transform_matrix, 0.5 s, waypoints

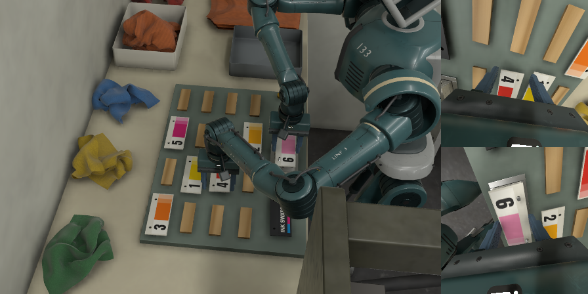R 274 41 85, 0 -1 -100, 100 -6 0, 57. L 464 177 66, 0 1 -100, 100 -3 0, 66. Base. Camera 439 1240 1334, 1 -69 -72, -100 -4 2
right matrix: 0.056 0.998 0.001 0.274 0.998 -0.056 -0.006 0.041 -0.006 0.001 -1.000 0.085; gripper: 0.057
left matrix: 0.031 1.000 0.001 0.464 1.000 -0.031 0.006 0.177 0.006 0.001 -1.000 0.066; gripper: 0.066
base: 0.000 0.000 0.000

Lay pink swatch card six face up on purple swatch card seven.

right matrix: 0.057 0.998 0.002 0.274 0.998 -0.057 -0.007 0.041 -0.007 0.002 -1.000 0.083; gripper: 0.052
left matrix: 0.031 1.000 0.001 0.464 1.000 -0.031 0.006 0.176 0.006 0.001 -1.000 0.066
